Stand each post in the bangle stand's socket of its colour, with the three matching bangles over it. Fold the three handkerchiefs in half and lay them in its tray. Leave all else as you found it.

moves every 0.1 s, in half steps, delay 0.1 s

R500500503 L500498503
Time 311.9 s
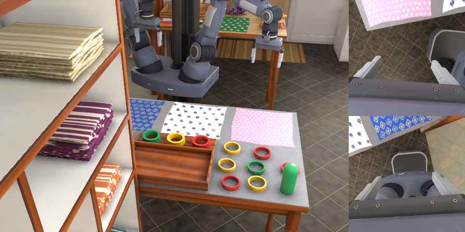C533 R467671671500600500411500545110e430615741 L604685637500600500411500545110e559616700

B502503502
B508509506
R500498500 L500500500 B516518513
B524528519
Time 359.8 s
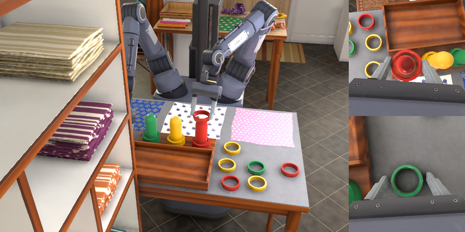C533 R437733561485587452404500530084e455624642 L523697546480587454409500541066e591620622

hold
L503502500
L502508499
L502512499
L500510500
L501510502
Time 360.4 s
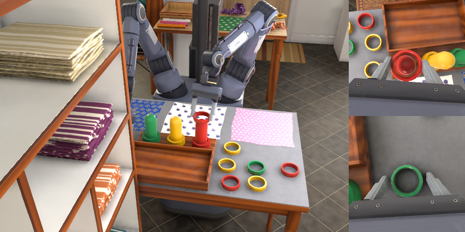C533 R437733561485587452404500530084e454624642 L523699545480587454409500541066e590621621

L501510504
L500510503
L501510502
L501510502
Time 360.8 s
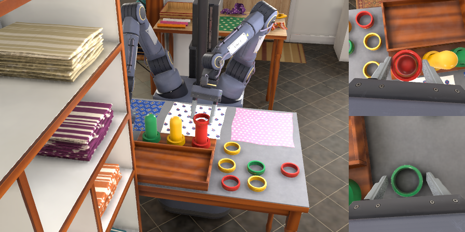C533 R437733561485587452404500530084e454624642 L523701545480587454409500541066e590621620

L501510502
L501510502
L501510502
L501510502e503504490
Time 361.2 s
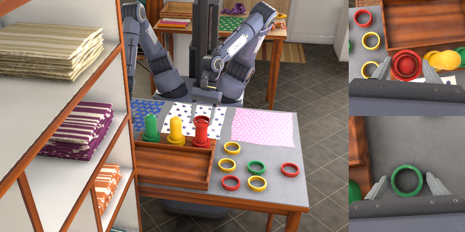C533 R437733561485587452404500530084e454624642 L523703545480587454409500541066e589621619

L501510502
L501510502
L500510503
L500510503
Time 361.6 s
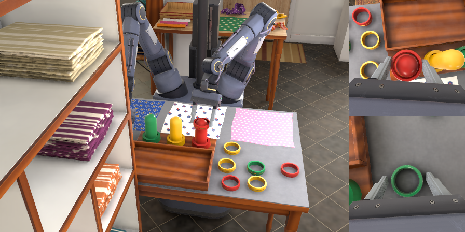C533 R437733561485587452404500530084e454624642 L523706545480587454409500541066e590622618

L501510502
L501510502
L501512502
L501510502
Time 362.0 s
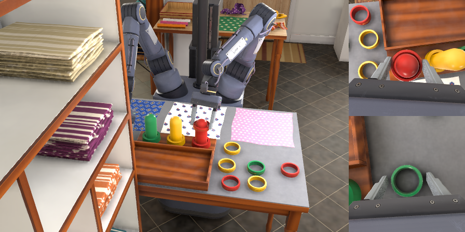C533 R437733561485587452404500530084e454624642 L523709545480587454409500541066e589622617

L501510502
L501510502
L500510503
L500510503
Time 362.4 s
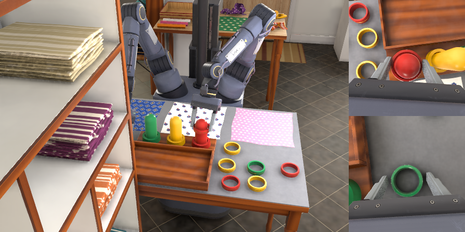C533 R437733561485587452404500530084e454624642 L523711545480587454409500541066e588622616

L500510503
L501510502
L501510502
L501510502
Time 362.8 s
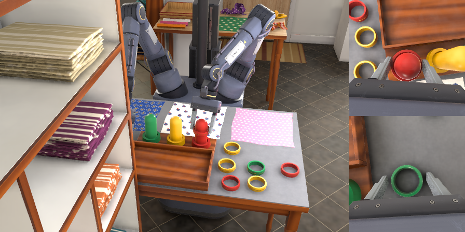C533 R437733561485587452404500530084e454624642 L523713545480587454409500541066e587623616

L501510502
L501510502
L501510502
L501510502
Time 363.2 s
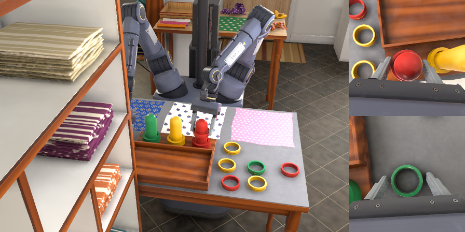C533 R437733561485587452404500530084e454624642 L523716545480587454409500541066e586623615

L501510502
L500510503
L500510503
L501510502
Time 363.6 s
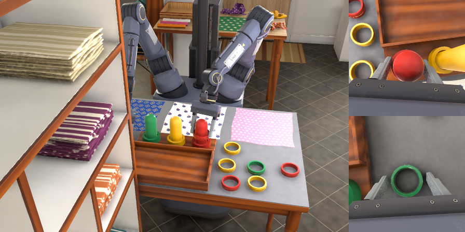C533 R437733561485587452404500530084e454624642 L523718545480587454409500541066e585624614

L501510502
L501510502
L501510502
L501506502
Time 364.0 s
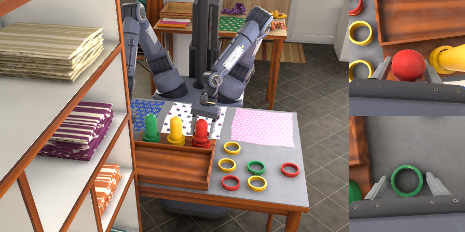C533 R437733561485587452404500530084e454624642 L523721545480587454409500541066e584624613

hold
hold
L501498502500500500518
hold
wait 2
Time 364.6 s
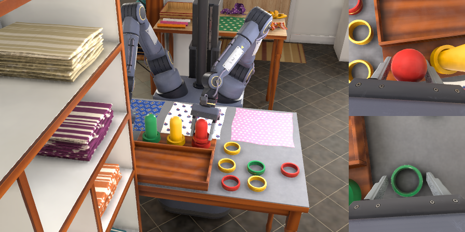C533 R437733561485587452404500530084e454624642 L523722545480587454409500541066e584624612

hold
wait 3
R501498502500500500460
R501498502500500500460
R501498502500500500460
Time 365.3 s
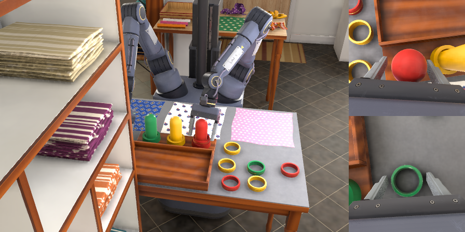C533 R437733561485587452404500530084e454624642 L523722545480587454409500541084e584624612

R501498502500500500460
R501498502500500500460
R501498502500500500490
R501498502500500500490
R501498502500500500490
hold
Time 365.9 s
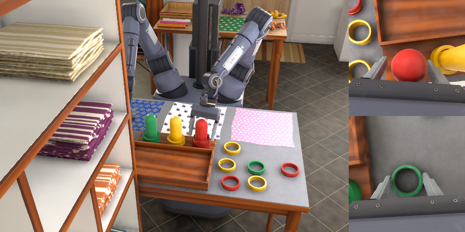C533 R437732561485587453404500530067e454624642 L523722545480587454409500541084e584624612

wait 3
R500482503 L503480508
R501462502 L507460515
R502442503 L509442521
R504434502 L511434524
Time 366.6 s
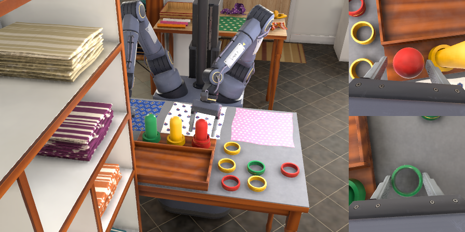C533 R437727561485587453404500530067e454623645 L524716547480587454409500541084e586623615

R511424501500498500500 L512422526
R518418501500496500500 L518416529
R527416502500494500500 L537428525500498500500
R534418501500492500500 L561446516
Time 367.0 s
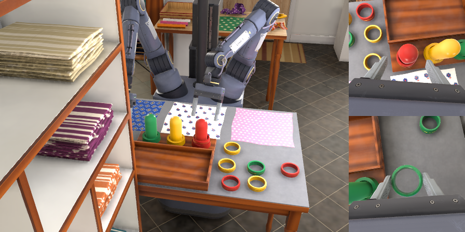C533 R440711562486587452404500528067e454619655 L527700553480586454409500541084e593619625

R544422501500492500500 L582470505500498500500
R553430497500492500500 L593490496500496500500
R568448493 L595506492
R575468489500496500500 L587516491500496500500
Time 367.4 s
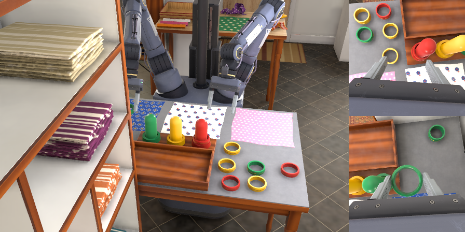C533 R450696561489587452403500522067e454617663 L545695553481586454408500539084e602618637

R581484487 L574538491
R575496485 L551558491
R567502486 L527566492
R555506490 L506560495
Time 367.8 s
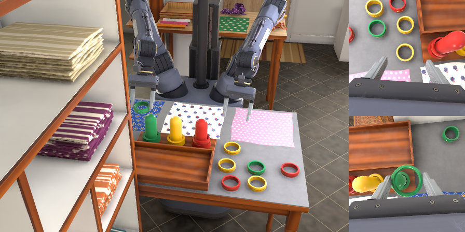C533 R466693558489587452402500521067e458617660 L558705550481586453407500538084e604618639

R533514497 L499546498
R513520500 L499532498
R502516503 L500518500
hold
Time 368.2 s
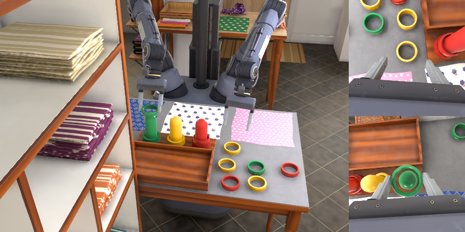C533 R473697557490587452402500521067e461617656 L559714549481586453407500538084e603619633

hold
hold
R500500500 L498500501
R497506500 L497504500
R497510500 L498506497
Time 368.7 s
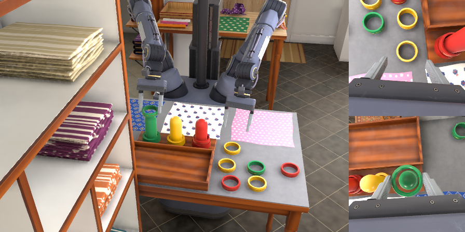C533 R473697557490587452402500521067e461617656 L559715549481586453407500538084e603619632

R498510501 L498506497
R500510503 L498506497
R500510503 L498506497
R500510503 L498506497
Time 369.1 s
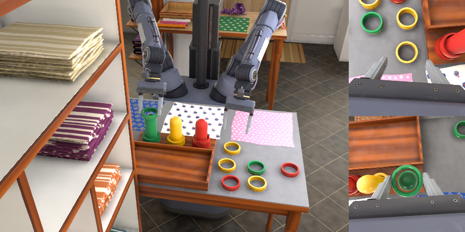C533 R472700556490587452402500521067e461617655 L558716548481586453407500538084e602620630

R501510502 L499508498
R501510502 L499508498
R500510503 L498508497
R500510503 L498506497
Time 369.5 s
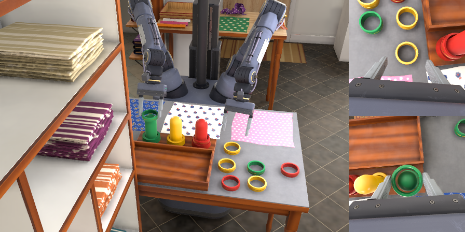C533 R472702556490587452402500521067e462617654 L558718547481586453407500538084e601620629

R498510501 L498506497
R501510502 L498506497
R500510503 L498508497
R500510503 L499508498
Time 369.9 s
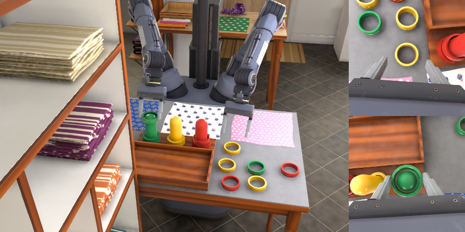C533 R472705556490587452402500521067e462618653 L557720546481586453407500538084e601621626

R498510501 L499506498
R501510502 L498506497
R501510502 L498508497
R501510502 L499508498
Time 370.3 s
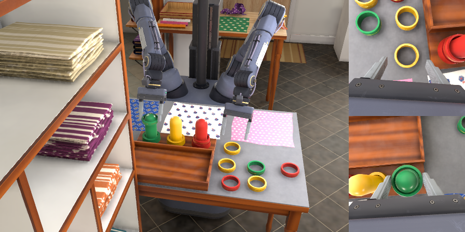C533 R472707556490587452402500521067e462618652 L557722545481586453407500538084e600621625

R500510503 L499506498
R500510503 L498506497
R500512503 L498508497
R500510503 L498508497
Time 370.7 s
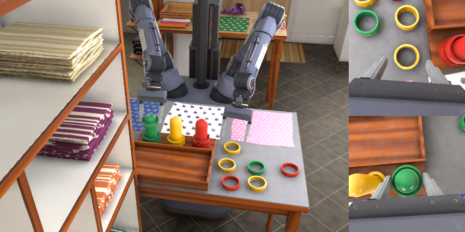C533 R472710556490587452402500521067e463618651 L556724544481586453407500538084e599622623

R498510501 L498506497
R500510500 L498506497
R501510502 L499506498
R500510503 L499508498
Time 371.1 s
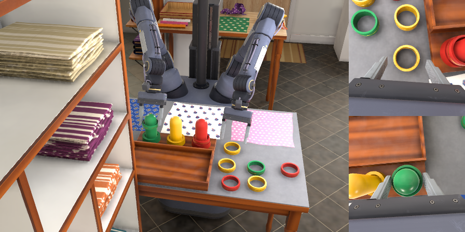C533 R472712556490587452402500521067e464618649 L556725543481586453407500538084e598622621

R500510503 L498508497
R500510503 L498506497
R501510502 L498506497
R501510502 L498506497
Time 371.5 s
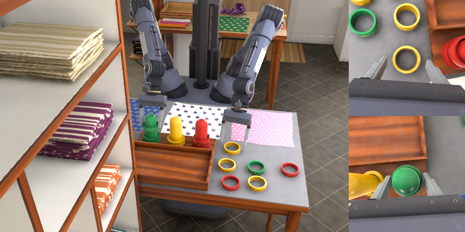C533 R472715556490587452402500521067e464619648 L556727543481586453407500538084e597623619

R500510503 L498508497
R500510503 L499508498
R500510503 L499506498
R498510501 L498506497
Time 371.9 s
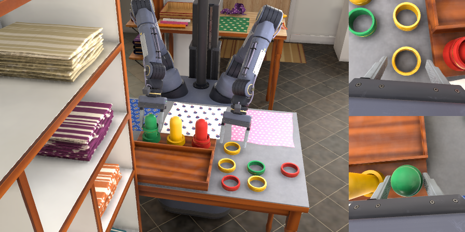C533 R472717556490587452402500521067e465619647 L555729542481586453407500538084e596624617

R500510500 L498506497
R501510502 L496508498
R501510504 L496508498
R500510503 L498508497
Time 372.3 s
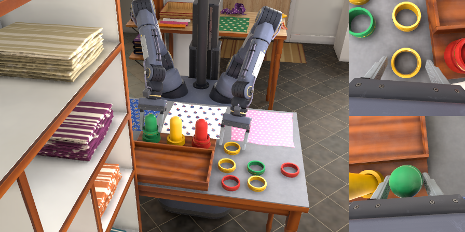C533 R472720556490587452402500521067e466620645 L554731541481586453407500538084e595624615

R498510501 L500506497
R498508501 L499504498
R500504503
L498500501
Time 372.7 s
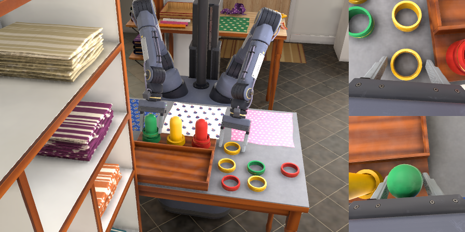C533 R472722556490587452402500521067e466620644 L554732540481586453407500538084e594625614

hold
hold
R500498500500500500517
hold
hold
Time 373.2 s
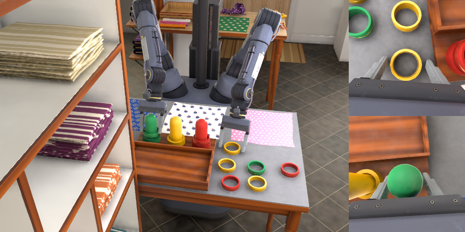C533 R472722556490587452402500521067e466620644 L554733540481586453407500538084e593625613

hold
hold
hold
R500500503
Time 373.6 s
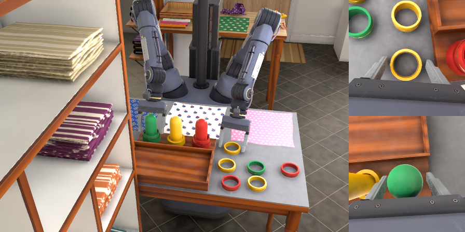C533 R472722556490587452402500521084e466620644 L554733540481586453407500538084e593625613

hold
R500498503
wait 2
L500498503502500499460
L500498503502500499460
L500498500500500500460
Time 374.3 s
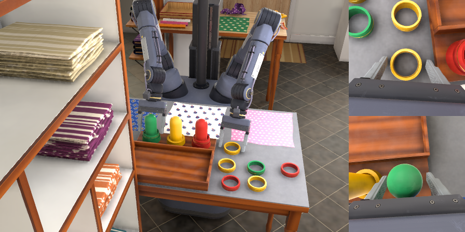C533 R472722556490587452402500521084e466620644 L554732540482587454407500538084e594625613

hold
L500498503500500500460
L500498503500500500460
L500498503500500500490
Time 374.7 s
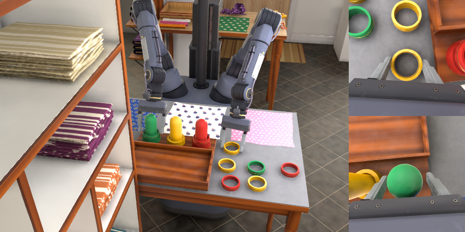C533 R472722556490587452402500521084e466620644 L554732540482587454407500538067e594625613

L500500500498500501490
L500500500500500500490
L500498503500500500500
hold
hold
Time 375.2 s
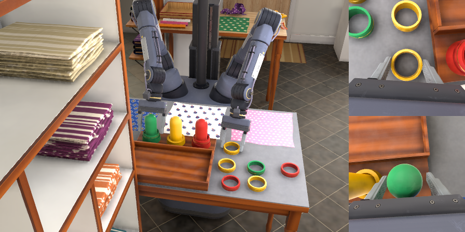C533 R472722556490587452402500521084e466620644 L554732540481587454407500538067e594625613

hold
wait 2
R502480509 L500482500
R502460516 L500462500
R506440524 L500444503
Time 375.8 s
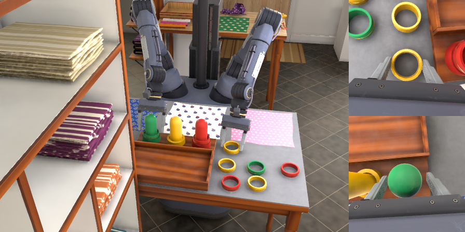C533 R472718558490587452402500521084e465619647 L554729540481587454407500538067e595624615

R506430528 L501436504
R506420531 L500428503
R499416531500502500500 L496420501
R472426522500506500500 L487416503500502500500
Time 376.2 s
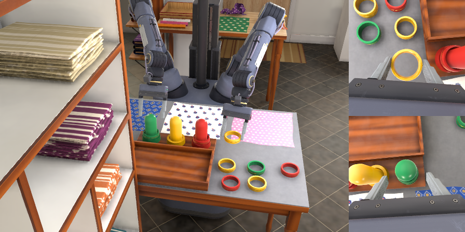C533 R473704563490587451402500521084e462617657 L554716540481587454407500537067e599622622

R441448508500512500500 L478416504500506500500
R417474494500516500500 L466420506500508500500
R406492487498516501500 L455428507500510500500
R402498482498518501500 L440442511500508500500
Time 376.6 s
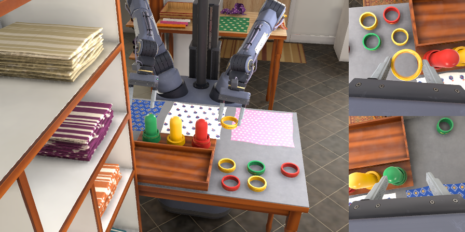C533 R460695564485587452404500530084e458616664 L549699541479587455409500541067e601620628

R404498481500518500500 L428458515500506500500
R406504477500516500500 L419478517500504500500
R408510473498514501500 L417490517
R416518464498510501500 L418498518e468506469
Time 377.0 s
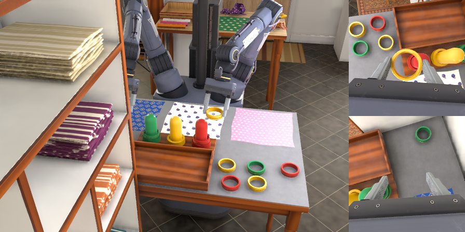C533 R438696558479587455409500542084e456618658 L531692544478587456411500545067e595620625

R422526455498508501500 L416502519
R431536447 L416504519
R439540441500504500500 L416502519
R446542441 L421502519
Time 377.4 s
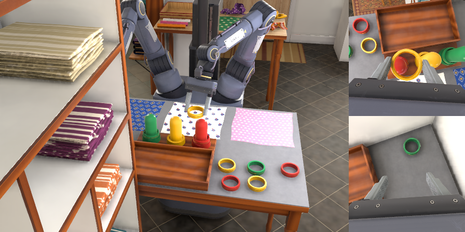C533 R424702549477587455411500545084e454622648 L515693547478587456411500545067e589621621

R450542442 L428502518
R456536450 L438504515498502501500
R462530458 L450506514
R473522468 L471514508
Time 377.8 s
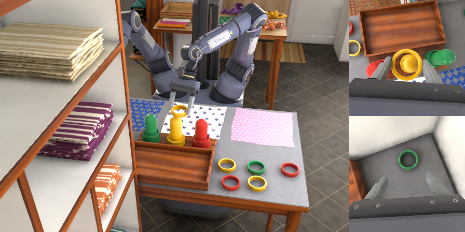C533 R413711537477587456411500546084e449630634 L500694551477587456411500546067e579622617

R482514476 L489520506
R490508487 L500514503
hold
hold
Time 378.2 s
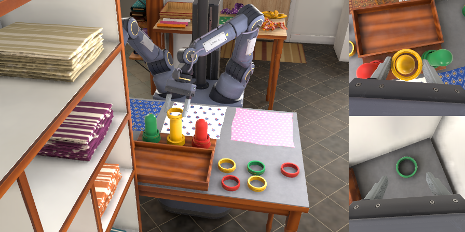C533 R409714532477587456411500546084e447636628 L498697551477587456411500546067e576623615

hold
hold
L501500502
R500500500 L501504502
R500504497 L503508500
